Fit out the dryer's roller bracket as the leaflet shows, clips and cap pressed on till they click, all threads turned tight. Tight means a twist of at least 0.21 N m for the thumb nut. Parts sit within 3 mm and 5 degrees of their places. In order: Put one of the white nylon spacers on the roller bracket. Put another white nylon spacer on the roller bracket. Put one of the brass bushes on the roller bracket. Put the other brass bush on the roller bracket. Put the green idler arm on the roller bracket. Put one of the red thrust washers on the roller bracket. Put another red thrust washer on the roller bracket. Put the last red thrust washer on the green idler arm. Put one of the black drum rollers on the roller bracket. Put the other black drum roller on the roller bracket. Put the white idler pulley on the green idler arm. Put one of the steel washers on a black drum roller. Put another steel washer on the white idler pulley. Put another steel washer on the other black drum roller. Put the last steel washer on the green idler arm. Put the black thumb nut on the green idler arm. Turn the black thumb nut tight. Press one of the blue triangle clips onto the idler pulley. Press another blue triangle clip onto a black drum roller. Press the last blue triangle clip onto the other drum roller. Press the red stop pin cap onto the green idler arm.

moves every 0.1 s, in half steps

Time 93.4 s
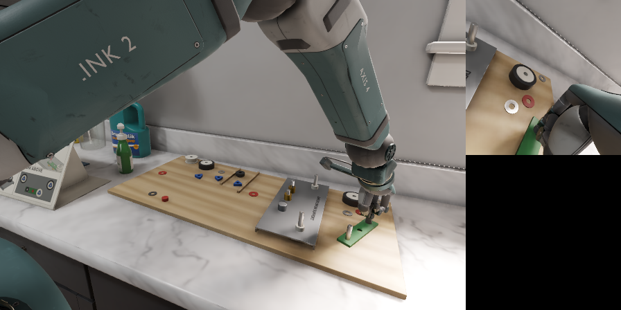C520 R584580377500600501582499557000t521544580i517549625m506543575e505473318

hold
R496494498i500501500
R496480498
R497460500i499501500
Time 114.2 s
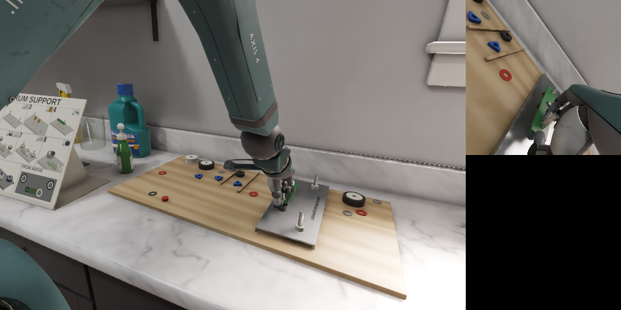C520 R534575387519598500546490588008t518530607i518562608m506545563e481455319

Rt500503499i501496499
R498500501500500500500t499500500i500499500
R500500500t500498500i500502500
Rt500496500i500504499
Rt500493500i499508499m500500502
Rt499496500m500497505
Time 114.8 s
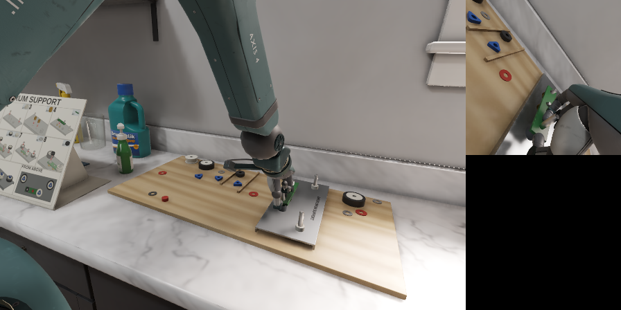C520 R534575387519598501546490588014t518526607i518566608m506544563e481455319

Ri499503500m500499509
Rm500500508
R500496500t500500499m500500507
R500484500m500501507
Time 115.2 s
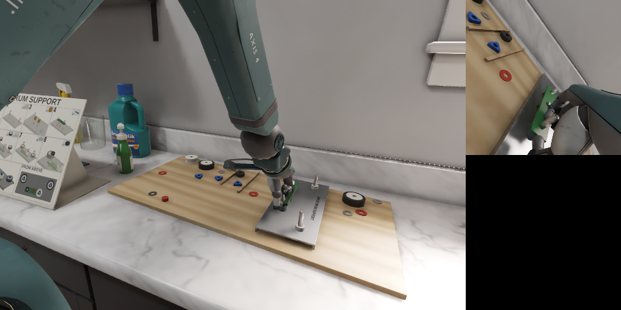C520 R534575387519598501546490588017t517524607i517570608m506543572e480455319

R500466500t500496500i500504500m500502506
R502444499
R498436501
R495442509500500503500m500500497
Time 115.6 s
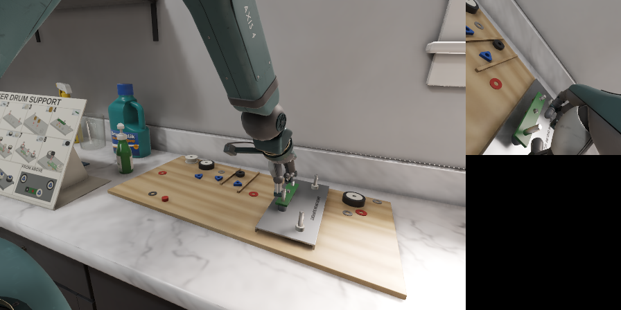C520 R534566388520598501546490588023t517521607i517573608m506544579e476450314

R490458520499500506500m500499496
R484476531501500507500
R473490544500500510500m500499498
R466498557500500513500
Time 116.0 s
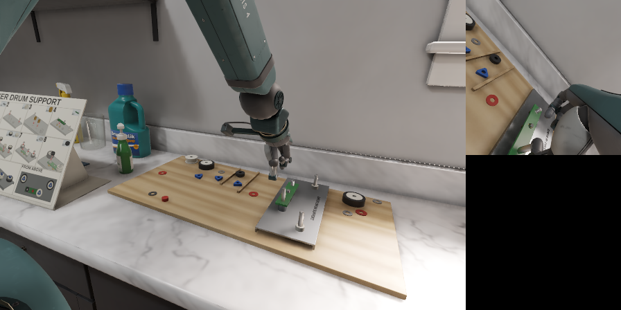C520 R530558394514599501547493588023t517520607i517574608m506544575e474449313

R462504565501502514500
R462510565501502514500
R465526558500502513500
R468550550500502510500
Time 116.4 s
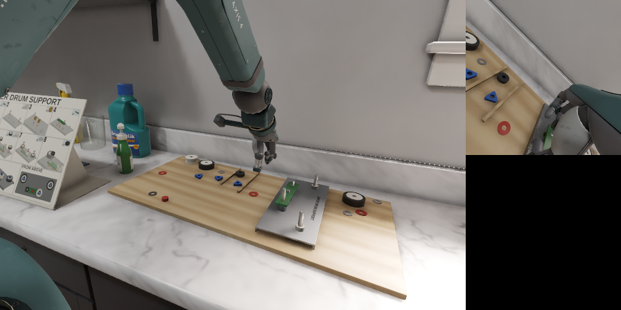C520 R522561407504600500548498588023t517520607i517574608m506543574e474454321

R476566537501502507500
R486574521
R493564511501500502500
R498544504
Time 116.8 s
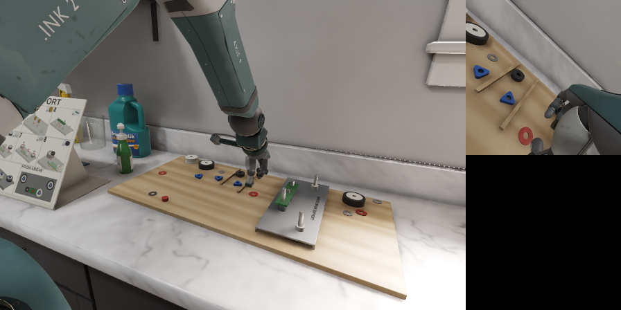C520 R519576413500600500549500587023t517520607i517574608m506543574e477462330

R498524501500500500500
hold
hold
hold
R499508498
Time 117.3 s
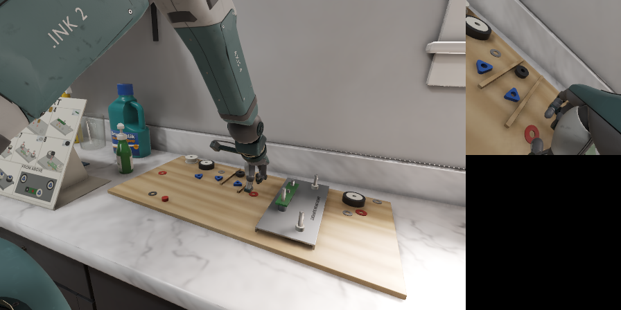C520 R519579413500600500549500587023t517520607i517574608m506543574e478464332

R499516498
R500524500
R500526500
R502520499
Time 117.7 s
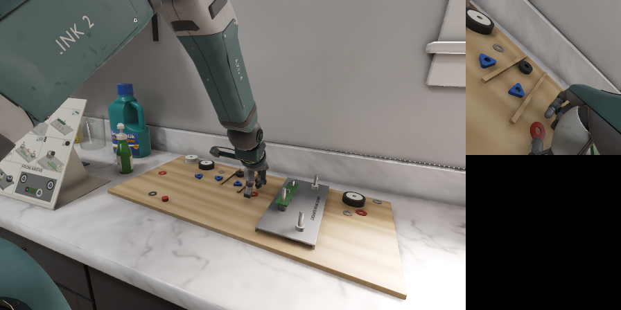C520 R518583413500600500549500587023t517520607i517574608m506543574e479466334

R502514499
R500506500
hold
Rt500505500i500496501
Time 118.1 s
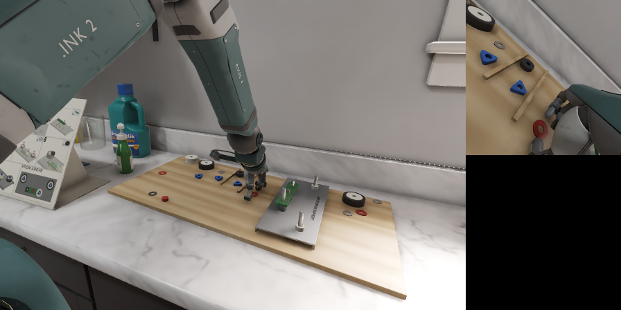C520 R519585413500600500549500587023t517520606i517573607m506543574e479467334

hold
Ri500495500
Rt500503500i500495500
Ri500495500
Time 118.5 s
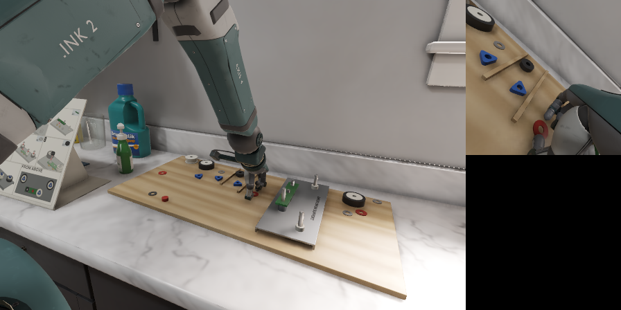C520 R519585413500600500549500587015t517526606i517569607m506543574e479467334

Ri500495500
Rt500497500i501495500
Ri501495500
Ri501496500
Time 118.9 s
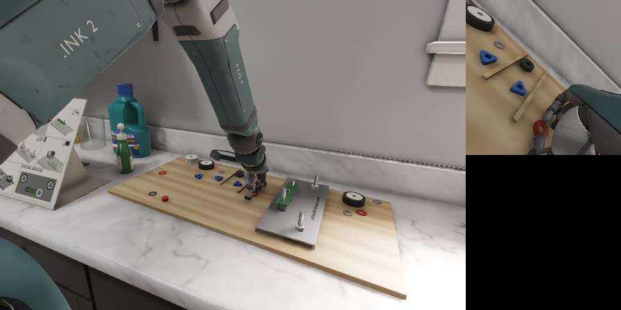C520 R519585413500600500549500587014t517525606i518564607m506543574e479467334

Ri500496500
Ri500496501
Ri500496501
Rt500502500i500499500
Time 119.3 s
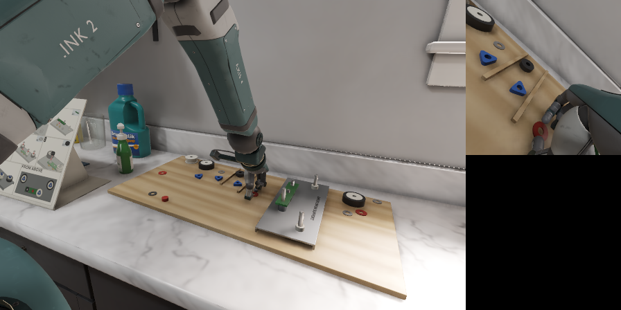C520 R519585413500600500549500587014t517523606i518561608m506543574e479467334

Rt500504499i500498498m500500497
hold
Rt501503499i501496499m500500497
Rm500500497
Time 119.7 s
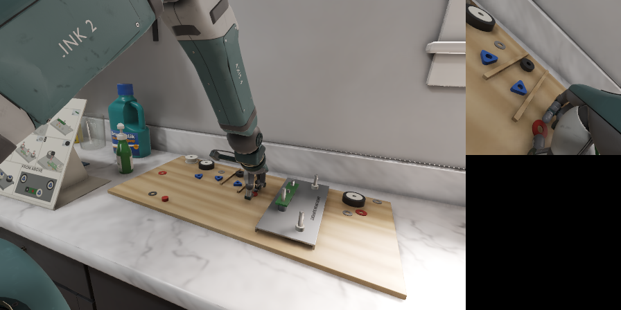C520 R519585413500600500549500587012t517526606i518562607m506543571e479467334

Rt500502499m500500497
Rm500500497
Rt500503499i501495498m500500497
R500494500t500506498i501492497m500500497
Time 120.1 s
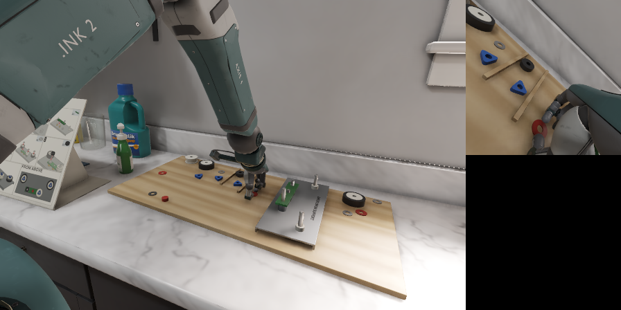C520 R519585413500600500549500587012t517526607i518562608m506543567e479467334

R500480500t500507497i501491496
R502452496t500508496i501489495m500501498
R504428489500502500500m500501498
R513414474500504500500
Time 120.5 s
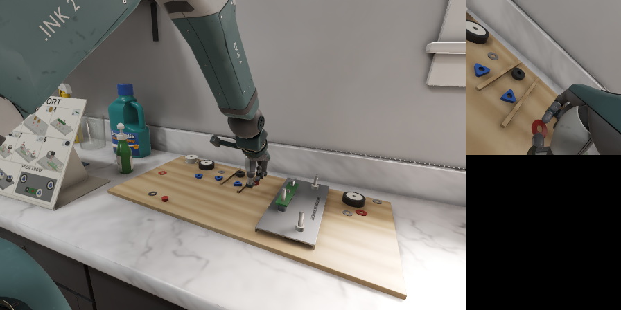C520 R519573411500600500550500587011t518527608i518563609m506544564e477461330

R522416457500508500500
R534434433500512500500
R541456417498516501500
R548478406498518501500
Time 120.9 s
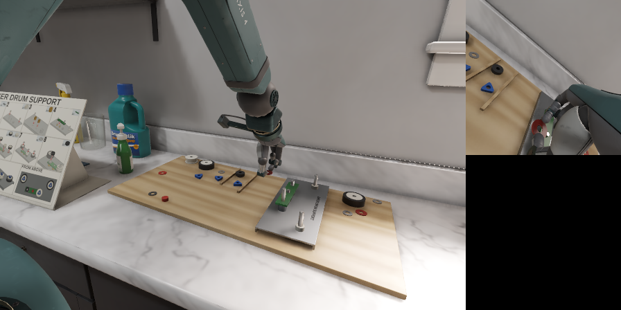C520 R525561399500600500557500582011t518527608i518563609m507544564e474451317

R552494401500520500500
R550500402500520500500
R548500406498520501500
R542504421498516501500
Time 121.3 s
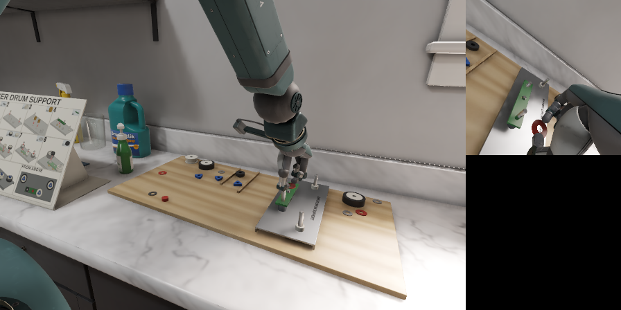C520 R536560376500600500570500572011t518527608i518563609m507544564e475447307

R535512437499514498500
R524526456499510498500
R515538470
R510538484
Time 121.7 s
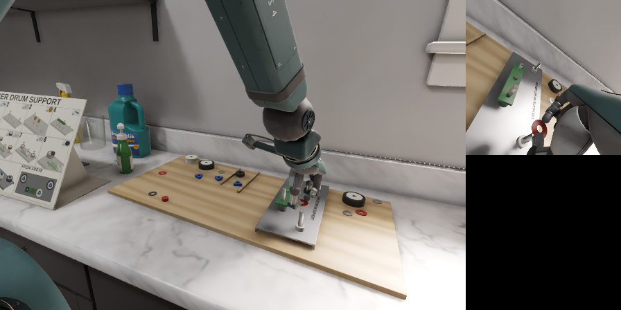C520 R540566368500600500574500568011t518527608i518563609m507544564e478448306

R505528493500502500500
R502514499
hold
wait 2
R499502498
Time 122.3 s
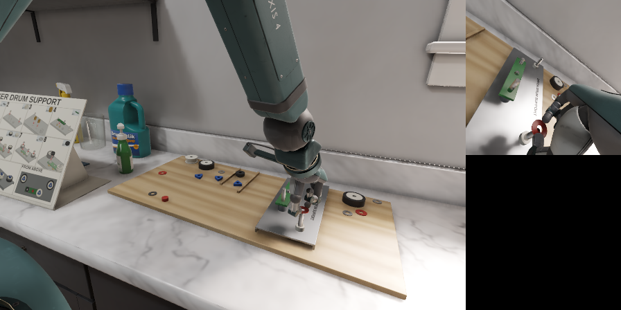C520 R541569368500600500574500567011t518527608i518563609m507544564e480449307

R500506497
R502508499
R500506500
hold
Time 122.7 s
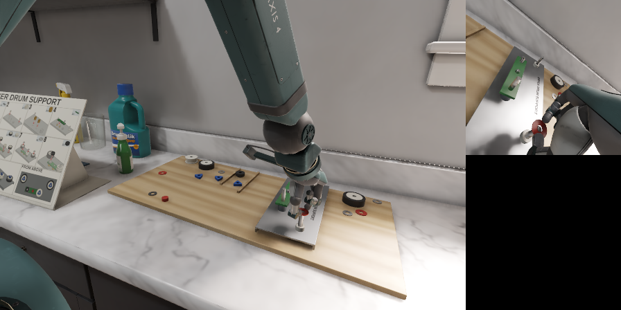C520 R541570367500600500574500567011t518527608i518563609m507544564e480449308

hold
Rt498508495i502489495m500501499
hold
hold
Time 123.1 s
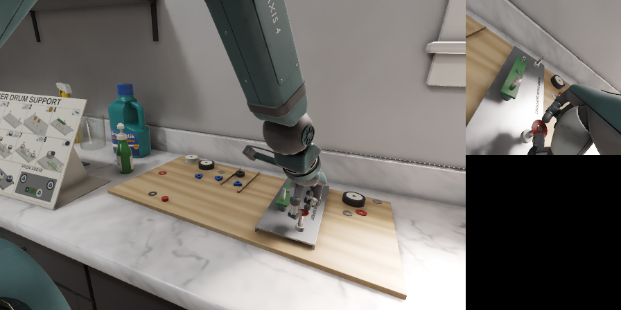C520 R541570367500600500574500567012t517527608i518563609m506545563e480450308

R501500502
R502500503
hold
R500500503
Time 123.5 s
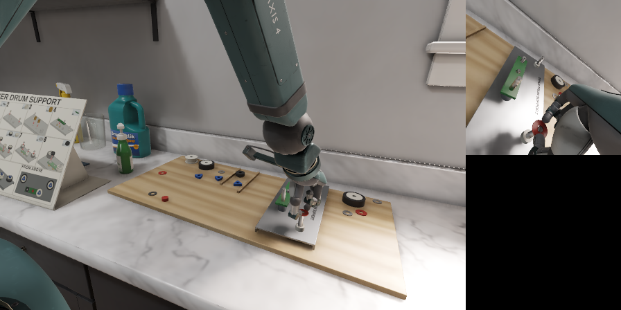C520 R541570367500600500574500567012t516527608i518563609m506545563e480450308

R500500500
R499498498
R500498497
R502500496
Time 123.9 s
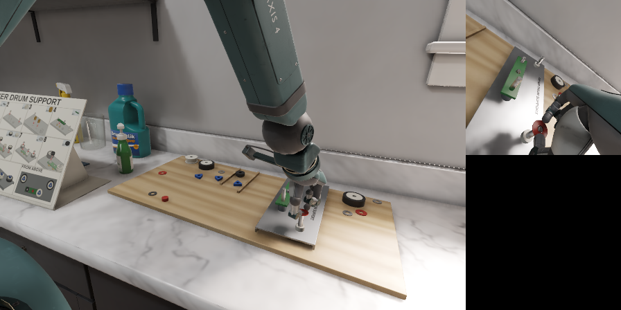C520 R540570367500600500574500567012t516527608i517563609m506545563e480449307

R504502499
hold
R504500502
R502500503
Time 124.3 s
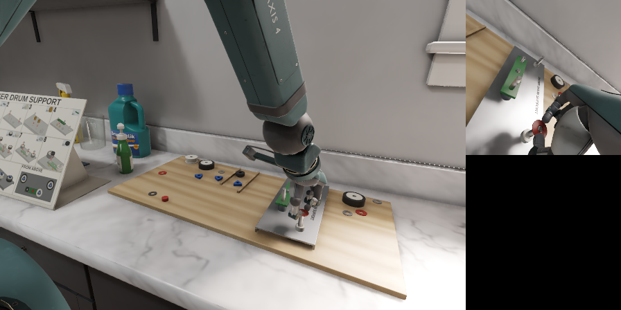C520 R541570367500600500574500567012t516527608i518563609m506545563e480450308

hold
R500500500
hold
hold
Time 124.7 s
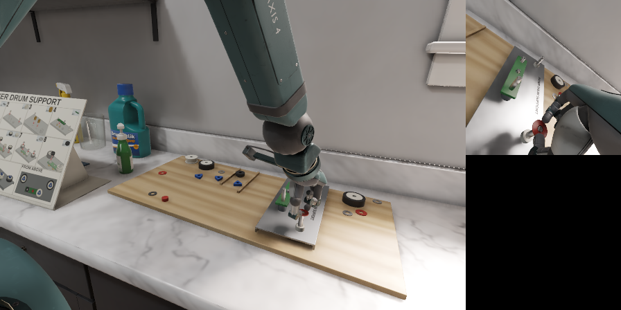C520 R541570367500600500574500567012t516527608i517563609m506545563e480449308

R500494500
R502490499
R502490499
R500496500
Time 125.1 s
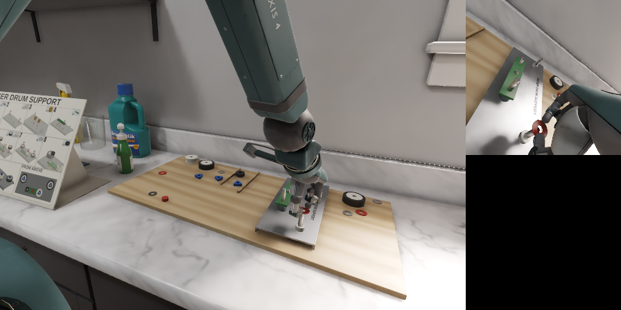C520 R541569367500600500574500567012t516527608i517563609m506545563e480449307

R500500503
hold
hold
hold
R499500498
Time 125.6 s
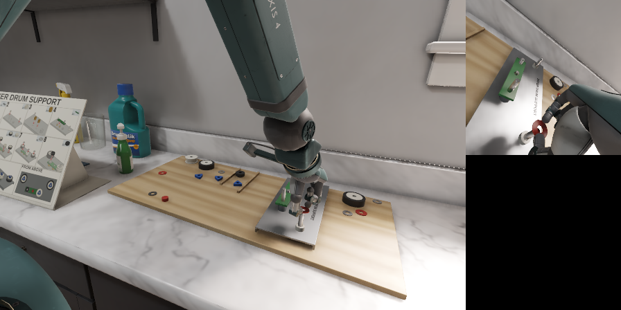C520 R541569367500600500574500567012t516527608i517563609m506545563e480449307

R500500497
hold
hold
hold
R500504500
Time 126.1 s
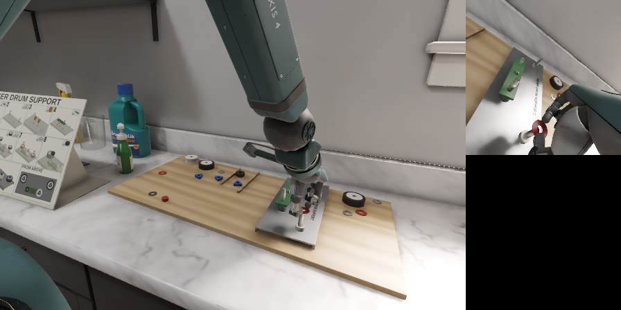C520 R541569367500600500574500567012t516527608i517563609m506545563e480449307

R500508500
R501508502
R500506500
R500504500
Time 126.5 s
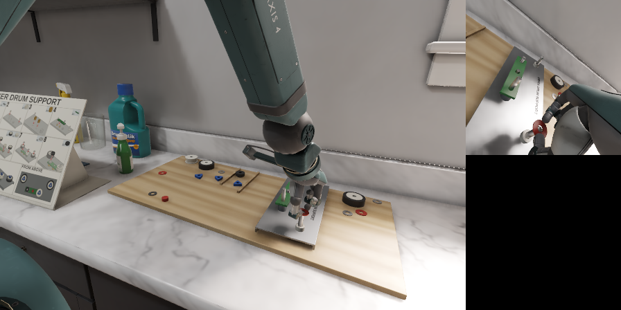C520 R541570367500600500574500567012t516527607i517563609m506545563e480449308

hold
hold
hold
hold
hold
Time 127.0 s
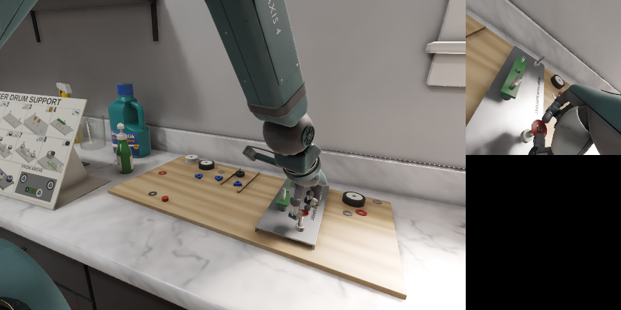C520 R541571367500600500574500567012t516527607i517563609m506545563e480450308

R501508502
R503520500
R503530500
R501536502
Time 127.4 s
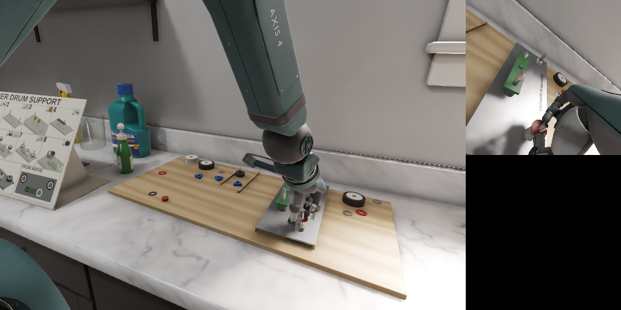C520 R541575367500600500574500567012t516527607i517563609m506545563e482451309

R501530502
R501520502
hold
hold
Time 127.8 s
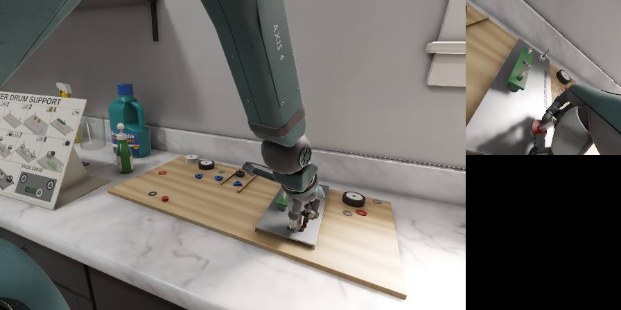C520 R541578367500600500574500567012t516527607i518563609m506545563e485453311

hold
Rt501505497i502491496
Rt500502499i500497499
Rt500499500i500501500
Rt499496500i499503500
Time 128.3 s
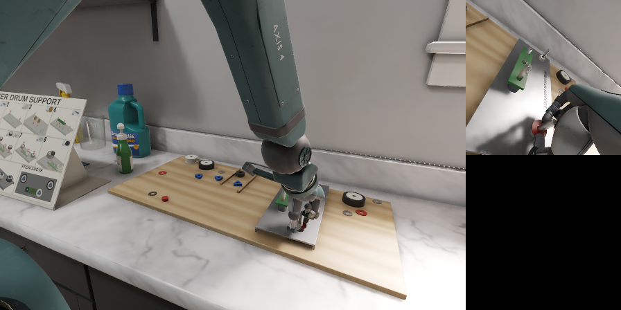C520 R541578367500600500574500567012t516527608i518563609m506545563e485453311

Rt499494500i499506500
Rt500494499i499509499m500498504
R500500497t501498499m500499505
Ri500503499m500499510
